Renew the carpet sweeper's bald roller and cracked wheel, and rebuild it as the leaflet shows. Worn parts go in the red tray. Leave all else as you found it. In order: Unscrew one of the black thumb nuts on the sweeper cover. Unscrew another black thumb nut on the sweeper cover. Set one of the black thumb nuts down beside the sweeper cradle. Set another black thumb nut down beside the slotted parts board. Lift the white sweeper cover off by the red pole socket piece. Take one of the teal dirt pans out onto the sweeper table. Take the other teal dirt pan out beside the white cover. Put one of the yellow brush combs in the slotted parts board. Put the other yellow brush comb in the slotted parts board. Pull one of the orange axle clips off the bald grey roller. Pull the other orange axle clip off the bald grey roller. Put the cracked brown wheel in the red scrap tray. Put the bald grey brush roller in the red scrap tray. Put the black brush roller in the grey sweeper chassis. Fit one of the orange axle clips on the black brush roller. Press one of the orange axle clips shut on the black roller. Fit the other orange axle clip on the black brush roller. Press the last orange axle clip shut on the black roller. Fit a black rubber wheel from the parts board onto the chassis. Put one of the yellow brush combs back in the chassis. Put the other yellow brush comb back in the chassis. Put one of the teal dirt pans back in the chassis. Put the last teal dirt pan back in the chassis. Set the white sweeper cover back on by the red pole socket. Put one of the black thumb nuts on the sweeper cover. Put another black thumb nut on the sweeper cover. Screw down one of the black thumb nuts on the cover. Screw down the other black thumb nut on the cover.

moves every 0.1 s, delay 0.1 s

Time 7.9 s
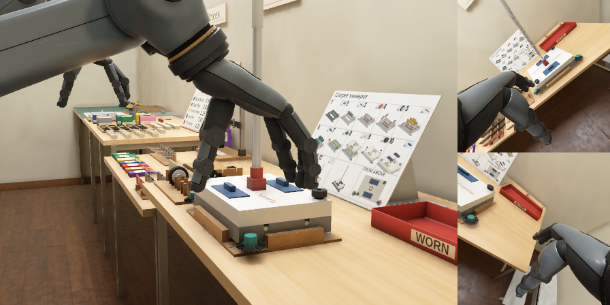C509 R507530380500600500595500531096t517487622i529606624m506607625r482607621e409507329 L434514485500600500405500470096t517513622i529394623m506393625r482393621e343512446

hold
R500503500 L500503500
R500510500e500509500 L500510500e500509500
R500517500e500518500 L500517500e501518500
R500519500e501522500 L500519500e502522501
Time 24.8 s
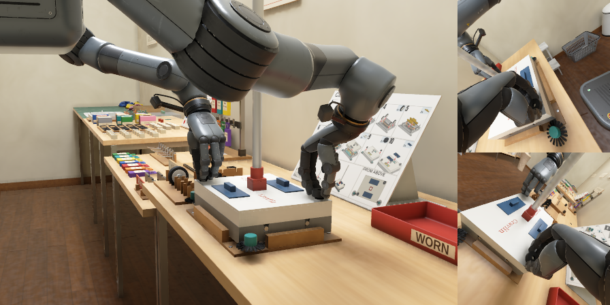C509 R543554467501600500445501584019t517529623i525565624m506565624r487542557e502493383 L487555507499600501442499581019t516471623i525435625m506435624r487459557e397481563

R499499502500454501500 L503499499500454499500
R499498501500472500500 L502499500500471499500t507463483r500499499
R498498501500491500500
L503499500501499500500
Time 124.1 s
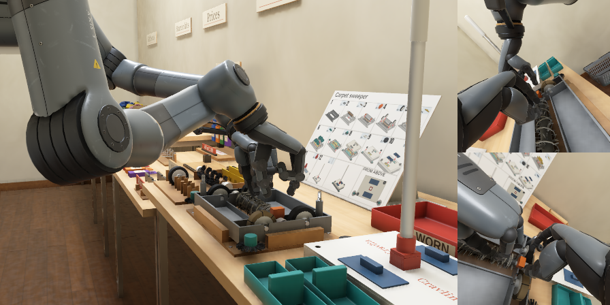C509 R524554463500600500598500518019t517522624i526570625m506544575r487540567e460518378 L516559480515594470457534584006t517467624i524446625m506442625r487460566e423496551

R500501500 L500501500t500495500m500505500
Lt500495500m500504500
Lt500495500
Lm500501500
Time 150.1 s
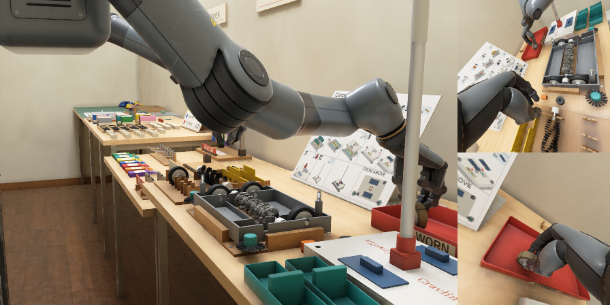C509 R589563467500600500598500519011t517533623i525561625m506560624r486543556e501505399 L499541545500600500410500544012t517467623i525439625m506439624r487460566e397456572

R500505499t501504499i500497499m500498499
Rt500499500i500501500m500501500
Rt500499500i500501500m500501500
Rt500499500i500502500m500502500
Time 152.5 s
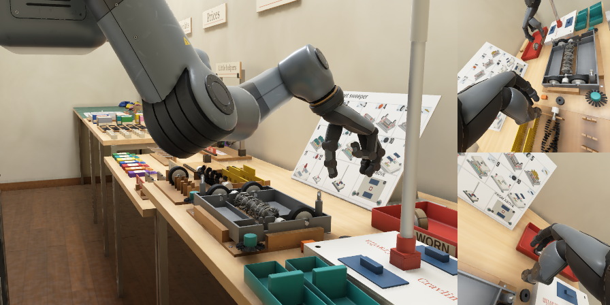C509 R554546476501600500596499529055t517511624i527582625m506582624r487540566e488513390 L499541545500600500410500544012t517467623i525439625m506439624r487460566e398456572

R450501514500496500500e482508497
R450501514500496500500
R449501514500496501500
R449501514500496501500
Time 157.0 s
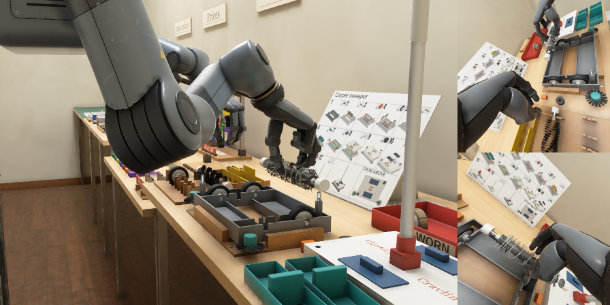C509 R534544477500600500592500540033t517522623i526572625m506572624r486543556e480516385 L499541545500600500410500544012t517467623i525439625m506439624r487460566e397456572

R548499475
R548500475
R548499476
R548499476
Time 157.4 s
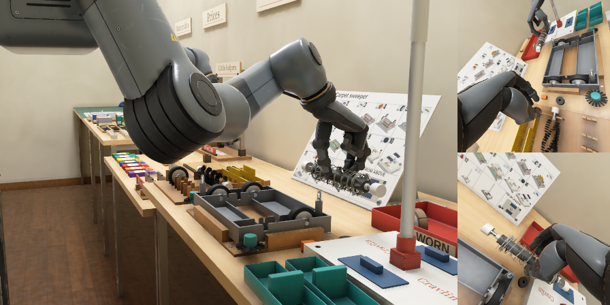C509 R558544466500600500592500540033t517522623i526572625m506572624r486543556e488511379 L499541545500600500410500544012t517467623i525439625m506439624r487460566e397456572

R548499477
R550499480500501498500
R550499485501502495500e519488503
R550499491504504488500
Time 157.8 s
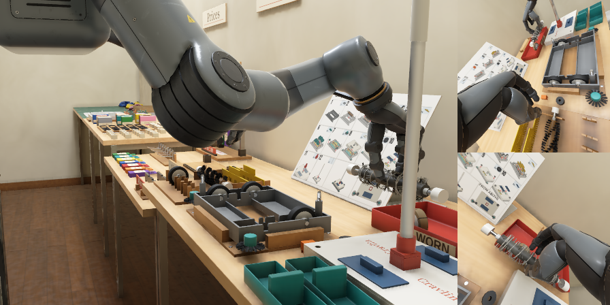C509 R580544457503600501592497539033t517522623i526572625m506572624r486543556e496505380 L499541545500600500410500544012t517467623i525439625m506439624r487460566e397456572

R549500496507506480500
R546501502508507477500
R542504506507507477500
R532512507505505482500
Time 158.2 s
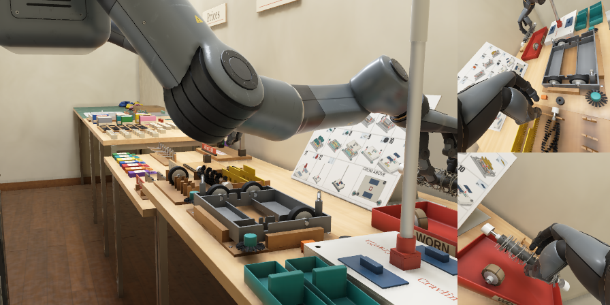C509 R602545458533594509590466527033t517522623i526572625m506572624r486543556e497507387 L499540545500600500410500544012t517467623i525439625m506439624r487460566e398456572

R519522506504503489500
R508525504502501494500
R501523502
R499514500
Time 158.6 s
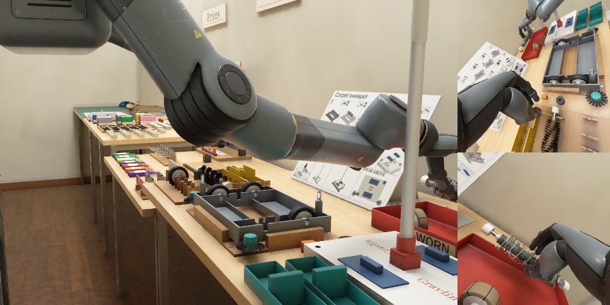C509 R608553459542590511587456524033t517522623i526572625m506572624r486543556e495509394 L499541545500600500410500544012t517467623i525439625m506439624r487460566e397456572

R499505500
R499502501
hold
hold
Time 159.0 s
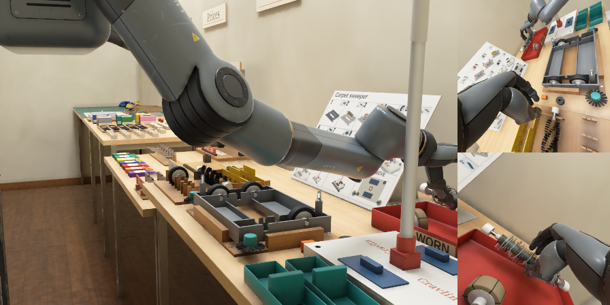C509 R608556459543590512586456524033t517522623i526572625m506572624r486543556e495510396 L499541545500600500410500544012t517467623i525439625m506439624r487460566e397456572

hold
hold
R499508499
R499517498
R500523497500501500500
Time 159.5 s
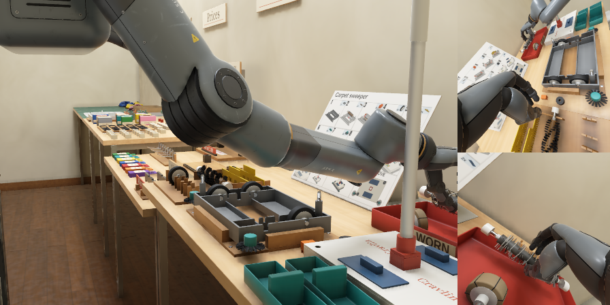C509 R607560459543590511586456524033t517522623i526572625m506572624r486543556e494510398 L499541545500600500410500544012t517467623i525439625m506439624r487460566e397456572

R500523498
R499519499
R499513499
R500509499
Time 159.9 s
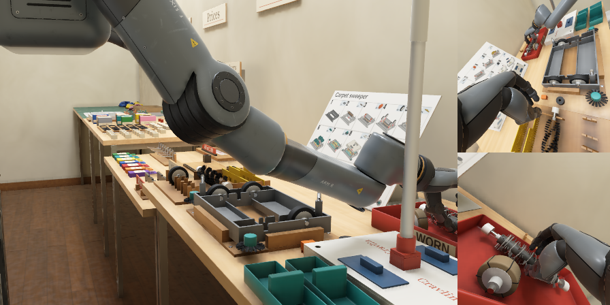C509 R607568458543590511587456523033t517522623i526572625m506572624r486543556e494510402 L499541545500600500410500544012t517467623i525439625m506439624r487460566e398456572

R500508500t500511498i500494499m500495499
R499507499t500504500i500498500m500498500
R499506499500499501500t500499500i500501500m500501500
Rt500498500
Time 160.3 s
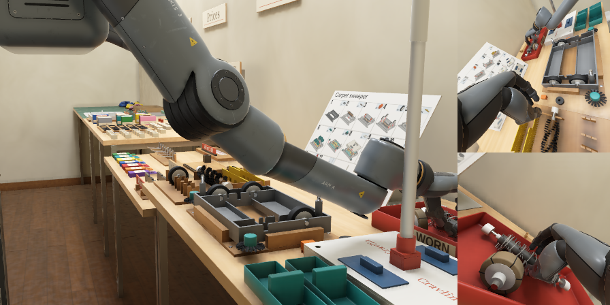C509 R607569458543589512586455523034t516522623i526574625m506573625r486543556e494510403 L498540545500600500410500544012t517467623i525439625m506439624r487460566e398456572

R500506499t500497500i500501500m500501500
Rt500497500i500501500m500501500
Rt501494500i500504500m500504500r500499502
Rt501493500i500505499m500505499r500499505
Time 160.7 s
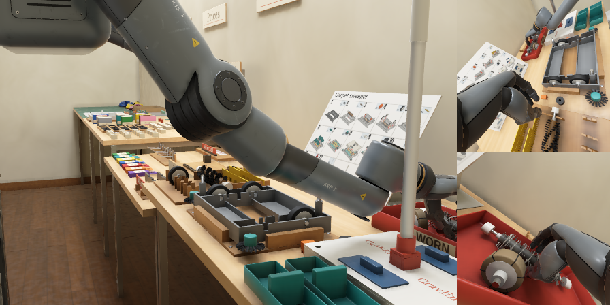C509 R607570458542590512586456524042t517518623i526577625m506577625r486543557e494510403 L499541545500600500410500544012t517467623i525439625m506439624r487460566e397456572

Rt500495500m500505499r500499505
R501494500t500498500i500501500m500502500r500499505
R501481499r500499505
R500468499r500499505e499501481
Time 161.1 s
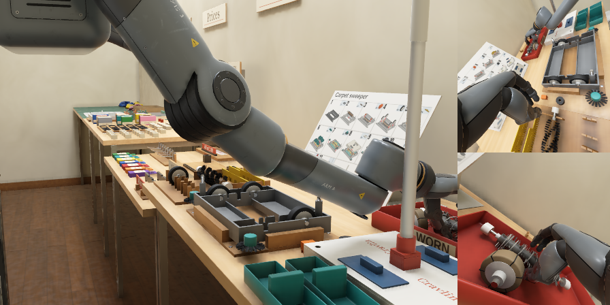C509 R607568458542590512587456524051t517513623i527581624m506581624r487541562e494510403 L499541545500600500410500544012t517467623i525439625m506439624r487460566e397456572

R499458500m500499500e502499476
R499457500e504497478
R499464501e504496484
R500476501e503497491
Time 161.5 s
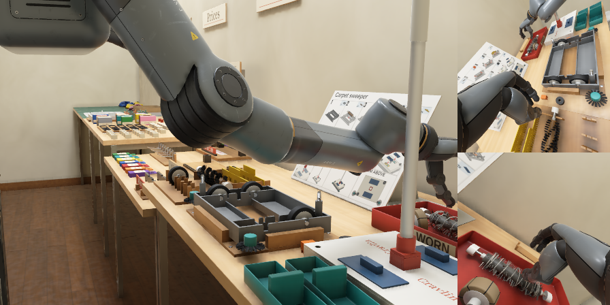C509 R607551458542590512586456524050t517513623i527580625m506580624r487541566e495510394 L499540545500600500410500544012t517467623i525439625m506439624r487460566e398456572

R501489500e502498496
R500497500
R500500500
hold
B497500500
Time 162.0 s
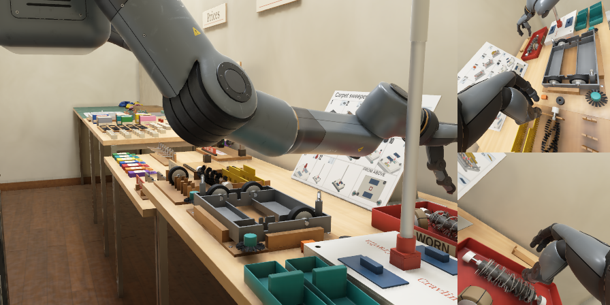C509 R607547458542590512587456524050t517513623i527580625m506580624r487541566e495509391 L499541545500600500410500544012t517467623i525439625m506439624r487460566e398456572

B487500500
B475500500
B472500500
B481500500
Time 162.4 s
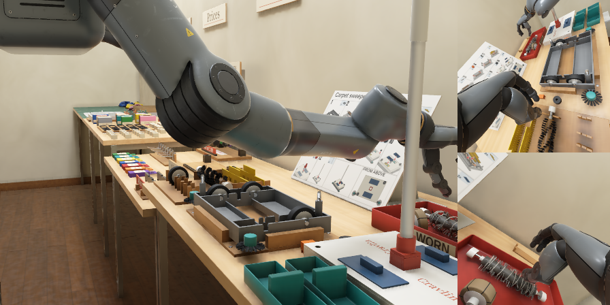C509 R603548457542590512587457524050t517513623i527580625m506580624r487541566e491509390 L495541543499600500410499544012t517467623i525439625m506439624r487460566e393456570

hold
hold
hold
hold
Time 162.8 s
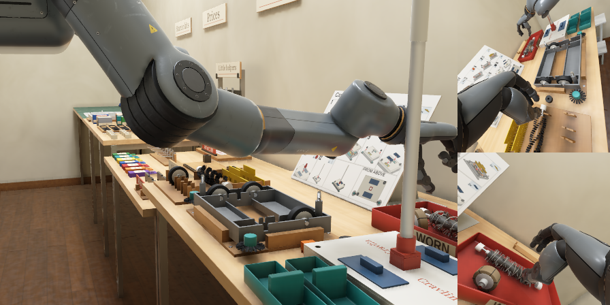C509 R597546454543590512586456524050t517513623i527580625m506580624r487541566e486509388 L488540541500600500410500544012t517467623i525439625m506439624r487460566e388456569

hold
hold
hold
hold
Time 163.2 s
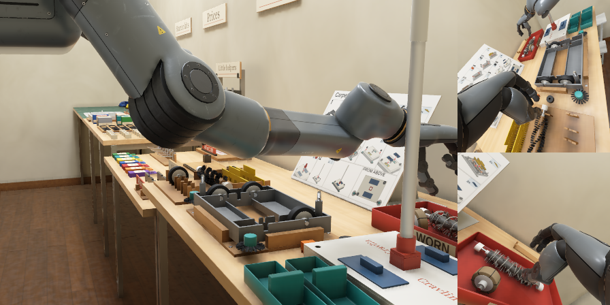C509 R597546454543590512586456524050t517513623i527580625m506580624r487541566e486509388 L489540541500600500410500544012t517467623i525439625m506439624r487460566e388456569

hold
R498500500 L501501502500499500500t500501500m500499500
R484496500499499503500 L499502509500492500500t500506500i501494500m500493500
R470494500498498507500 L498505517500483500500t500512500i501488500m500488500
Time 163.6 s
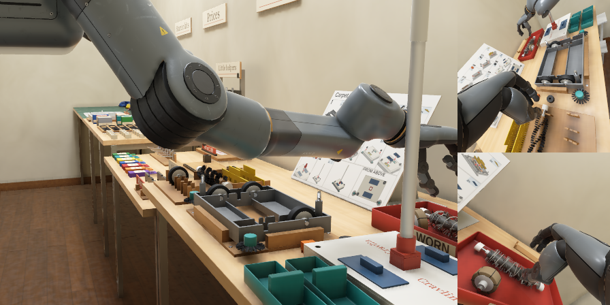C509 R597547455542590512587457524050t517513623i527580625m506580624r487541566e485509386 L490541542499600500409500542013t517468623i525439625m506439624r487460566e387457569

R459494501496497511500 L499508524500478499500t500516500i502484500m500484500
R451494502496497513500 L501509528500475499500t500517500i501484500m500484500
R448494503496497513500e489501480 L501510529501474500500
R448494502495496514500 L500510528501474500500t500506500
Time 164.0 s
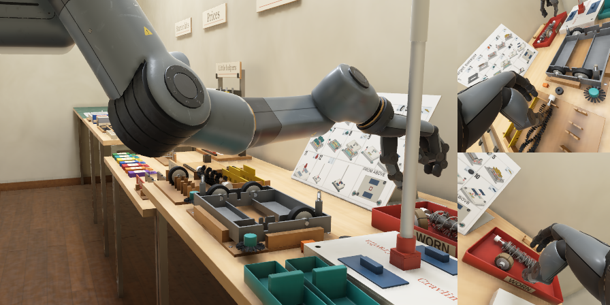C509 R578544455527596509591472530050t517513623i527580625m506580624r487541566e480510377 L489544553500600499400500509048t517485624i527421625m506420624r487460566e382464566

R449493501495496514500 L500511526501475500500
R449494498495496514500 L501513523500476500500
R455495492496493512500 L501518520500481500500
R462496486496489510500 L500523516501487500500
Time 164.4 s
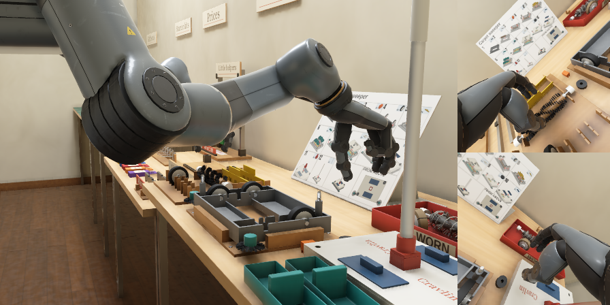C509 R555542454507600503593492537050t517513623i527580625m506580624r487541566e475511371 L489550564500600499404500473055t516489624i527418625m506417624r487460566e379476561

R471497482497482507500 L500524509501493500500
R479498481499476503500 L501521503
R483499478500473501500 L501513501
R485500475500473501500 L500505500
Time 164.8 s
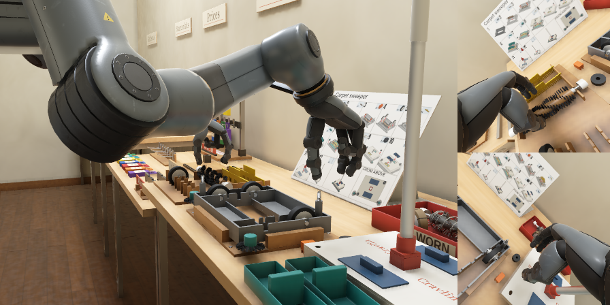C509 R543541446500600500578500562050t517513623i527580625m506580624r487541566e472505356 L489559567500600500406500465055t516489624i527418625m506417624r487460566e380483558

R487500473500473501500 L500502500
R488499472500473500500
R489499475500475500500 L500500500
R491499479500479500500
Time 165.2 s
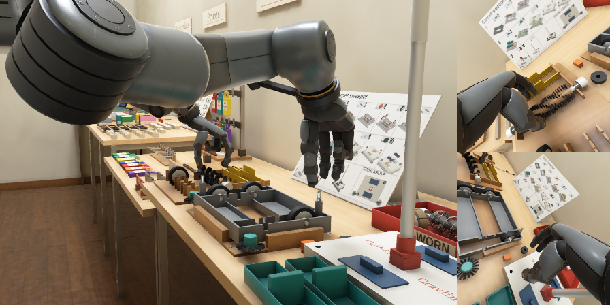C509 R537541435500600500547500588050t517513623i527580625m506580624r487541566e471492342 L489560567500600500406500465055t516489624i527418625m506417624r487460566e380484557

R496499488500488501500
R499500496
R500500500500500500500
hold
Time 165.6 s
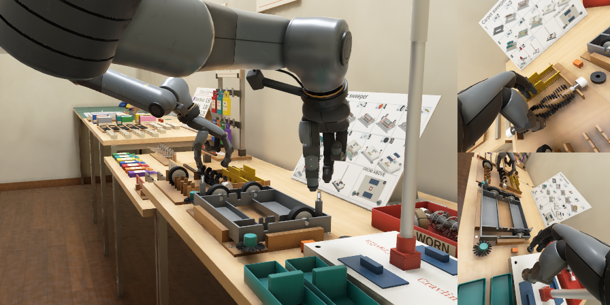C509 R535541430500600500534500594050t517513623i527580625m506580624r487541566e471488339 L489560567500600500406500465055t516489624i527418625m506417624r487460566e380484557

hold
hold
hold
R501500499
hold
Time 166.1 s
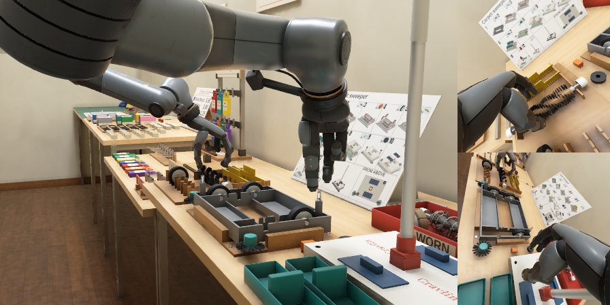C509 R535541430500600500534500594050t517513623i527580625m506580624r487541566e471488339 L489560567500600500406500465055t516489624i527418625m506417624r487460566e380484557

hold
R500501499
hold
R500500500
L500504500
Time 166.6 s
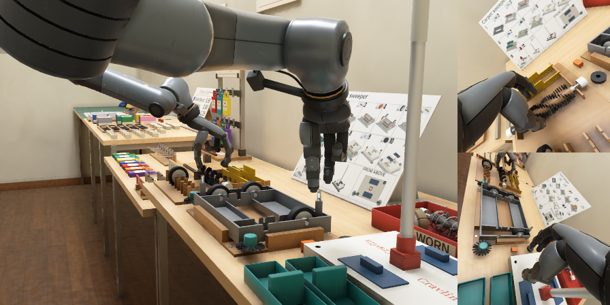C509 R535541430500600500534500594050t517513623i527580625m506580624r487541566e471488339 L489560567500600500406500465055t516489624i527418625m506417624r487460566e380484557

L500510499
L501513499
L501513499
L500511500t500493500i500505500m500505500
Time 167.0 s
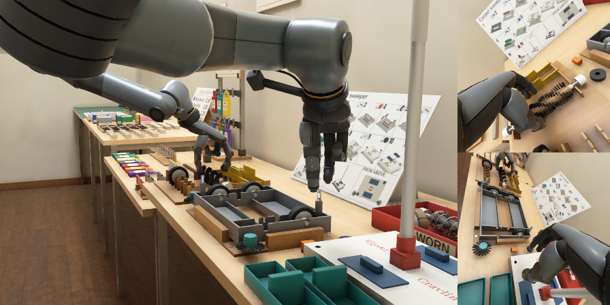C509 R535541430500600500534500594050t517513623i527580625m506580624r487541566e471488339 L490564567500600500406500465055t516489624i527418625m506417624r487460566e381487556

L499508500
L499505500i500505500m500505500
L500503500t500496500i500505500m500505500
Lt500497500i500505500m500505500
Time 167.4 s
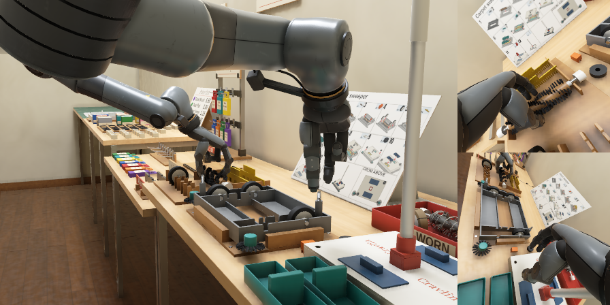C509 R535541430500600500534500594050t517513623i527580625m506580624r487541566e471488339 L489568567500600500406500465044t517483624i526423625m506422624r487460566e382489555

Lt500497500i500505500m500505500
L500500500t500501500i500499500m500505500
Lt501495499i500502499m500501499
Lt501488498i500504499m500503499r500500498
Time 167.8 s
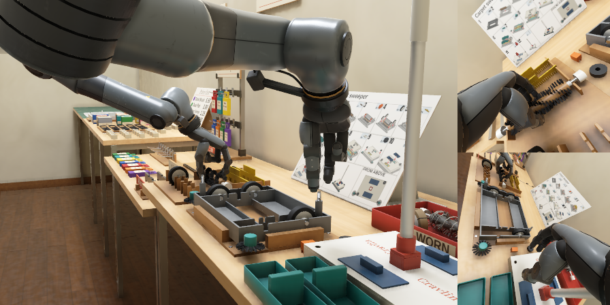C509 R535541430500600500534500594050t517513623i527580625m506580624r487541566e471488339 L489568567500600500406500465040t516483624i526425625m506427625r487460566e382489555

Lt502482497i499508499m500505498r500500497
Lt501484497m500506498
Li499509499m500508498r500500497
Lt501485497r500500497
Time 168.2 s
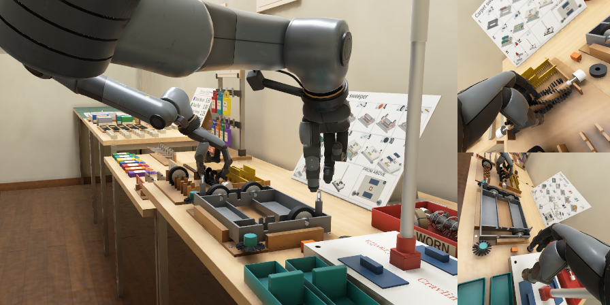C509 R535541430500600500534500594050t517513623i527580625m506580624r487541566e471488339 L489568567500600500406500465037t516480623i526426625m506426624r487460563e382489555

L500496500
L500488500r500500497
L500478500
L499470499
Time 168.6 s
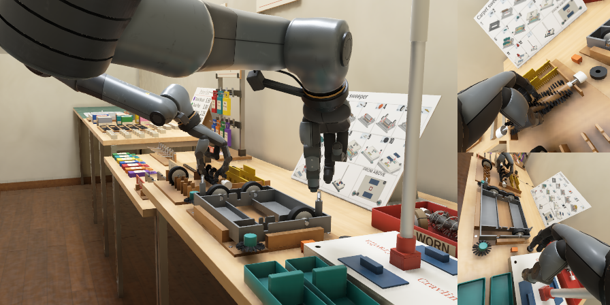C509 R535541430500600500534500594050t517513623i527580625m506580624r487541566e471488339 L489563567500600500406500465036t516480623i526427625m506427624r487460560e381486556

L501462496r500499498
L503456491
L507463479
L512480463t502485497r500499499
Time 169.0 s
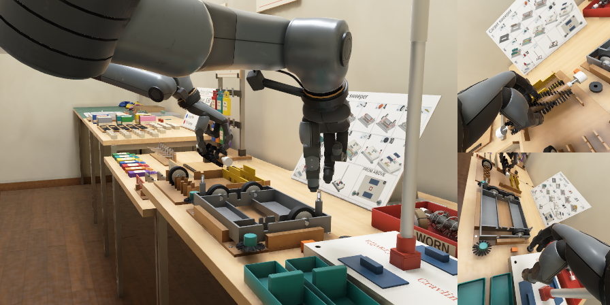C509 R535541430500600500534500594050t517513623i527580625m506580624r487541566e471488339 L491547562500600500406500465036t516480623i526427625m506427624r487459558e379478560

L515494452
L517498449
L517499449r500499499e523528489
L517499449e525527488
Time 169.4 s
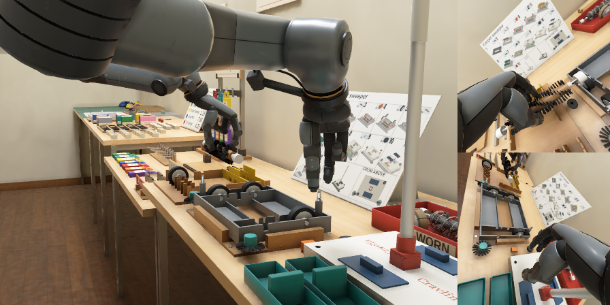C509 R535541430500600500534500594050t517513623i527580625m506580624r487541566e471488339 L498545541500600500406500465036t516480623i526427625m506427624r487458557e387490556

L516500449500500499500e527527485
L516500449
L516499449
L517499449
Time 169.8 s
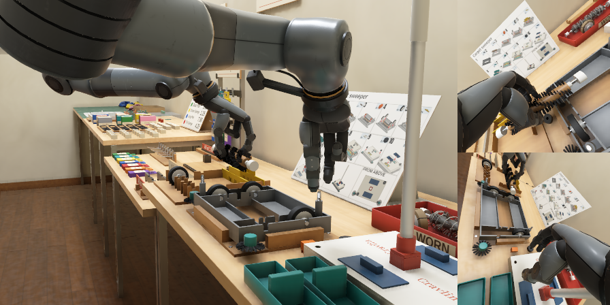C509 R535541430500600500534500594050t517513623i527580625m506580624r487541566e471488339 L506545519501600500406501465036t516480623i526427625m506427624r486457556e400502549

L517500449
L516500450
L515502452e532514475
L514506456e529511476
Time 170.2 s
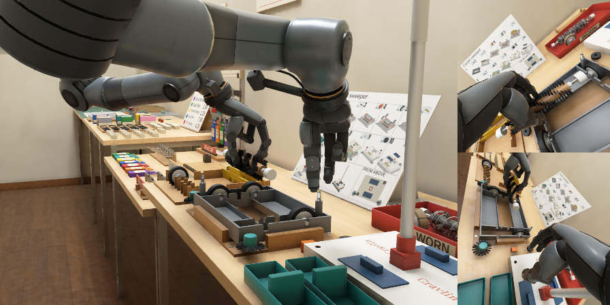C509 R535541430500600500534500594050t517513623i527580625m506580624r487541566e471488339 L512545499501600500406501465036t516480623i526427625m506427624r486457556e411508540

L511514467e520508480
L506523482e508505487
L502527493e500503493
L500525499499499499500e497502496
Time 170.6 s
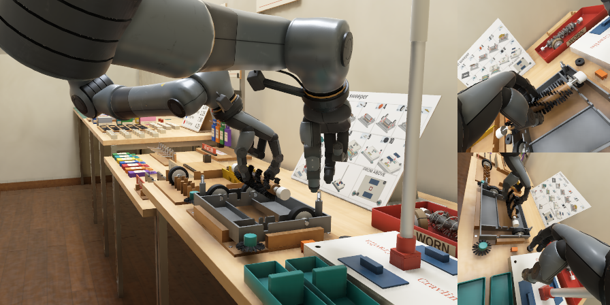C509 R535541430500600500534500594050t517513623i527580625m506580624r487541566e471488339 L517554487500600501406500465036t516480623i526427625m506427624r486457556e419512531

L499518500
L499509500500500500500
L500503500
hold
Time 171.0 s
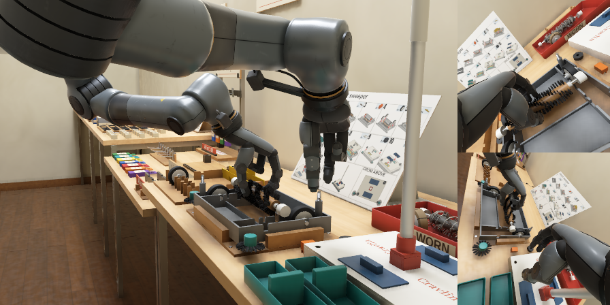C509 R535541430500600500534500594050t517513623i527580625m506580624r487541566e471488339 L517560487501600500406501465036t516480623i526427625m506427624r486457556e418513531

L500500500
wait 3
L499501500
L499503499499500500500
L498504499
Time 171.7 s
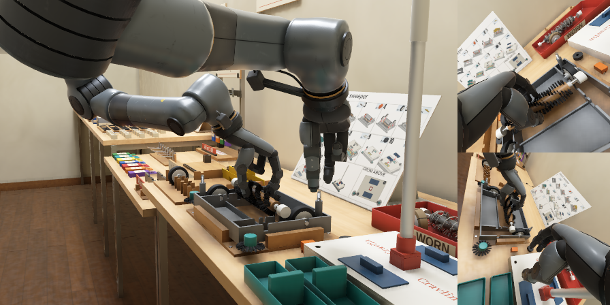C509 R535541430500600500534500594050t517513623i527580625m506580624r487541566e471488339 L516560487501600500406501465036t516480623i526427625m506427624r486457556e418513531

L498504499499501499500
L498505499499501499500
hold
L499502500499500500500
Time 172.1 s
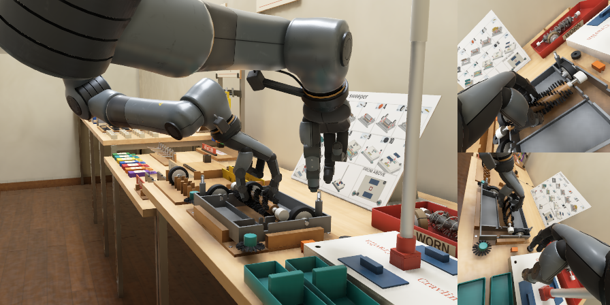C509 R535541430500600500534500594050t517513623i527580625m506580624r487541566e471488339 L516562486502600499406501466036t516480623i526427625m506427624r486457556e417513531

L500503500
L500505500
L500505499
L499505499
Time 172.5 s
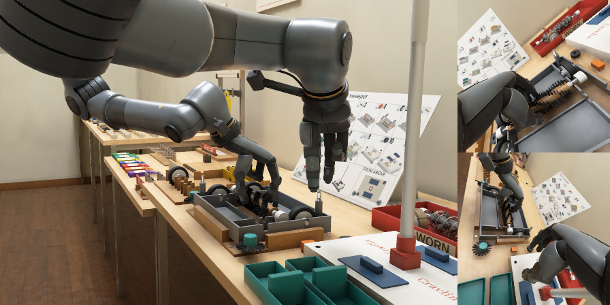C509 R535541430500600500534500594050t517513623i527580625m506580624r487541566e471488339 L516564486501600498406501466036t516480623i526427625m506427624r486457556e417513530

L499505500
L500505501
L500505500
L500503500
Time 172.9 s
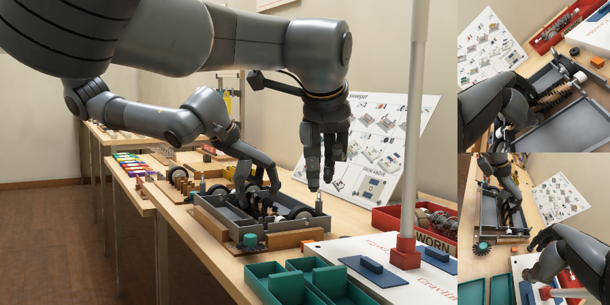C509 R535541430500600500534500594050t517513623i527580625m506580624r487541566e471488339 L516566486501600498406501466036t517480623i526427625m506428624r486457556e416514530

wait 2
Ri500501500
Rt500495501i501506501m500492497
Rt500487501i502515501m500478485
Rt500479500i502521500m500468467
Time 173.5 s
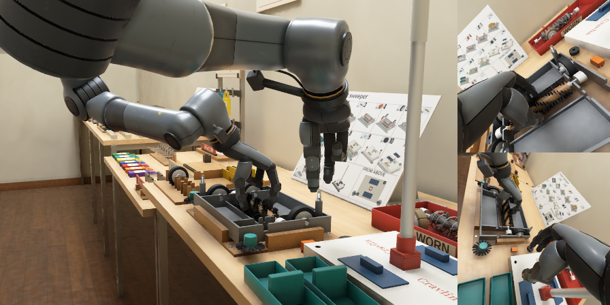C509 R535541430500600500534500594052t517511624i527584625m506576623r487541566e471488339 L516567486502600498406501466036t517480623i526427625m506428624r486457556e416514530

Rt500479498i502519498m500473457
Rm500486471
Rm500496487
Rm500499494
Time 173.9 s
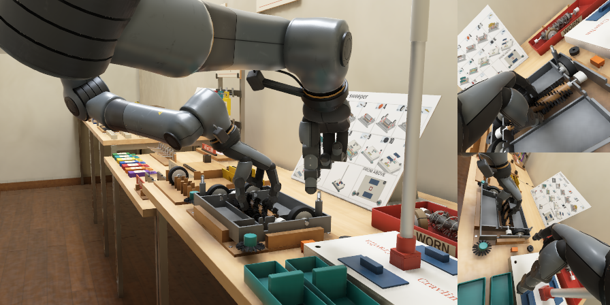C509 R535541430500600500534500594069t517489623i529605624m506544581r487541566e471488339 L516567486502600498406501466036t517480623i526427625m506428624r486457556e416514530

Rm500500495
Rt500503501i499496501 L500501500t501491498i500505499m500503499
Rt500509502i499490501 Lt500498500i500501500m500501500
R500501501500503500500t500511502i499488501 L500501500500499500500t500501500i500499500m500499500
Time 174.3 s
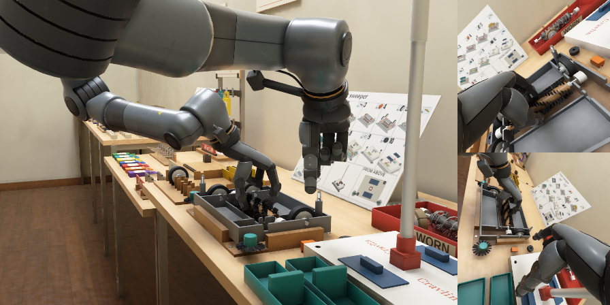C509 R535541430500600500534500594070t517488622i529604624m506544575r487541566e471488339 L516567486502600498406501466036t517480623i526427625m506427624r486457556e416514530

R500503505500509500500t500511501i499490500 Lt500501500i500498500m500499500
R500505509500516500500t500511500i499491499 L500501500500500500500t500502500i500498500m500498500
R501505511500520500500t500509499i499490499 Lt500502500i500497500m500497500
R500506512500522500500t500510500i499490500 L500498500t500506500i501494500m500493500r500501503
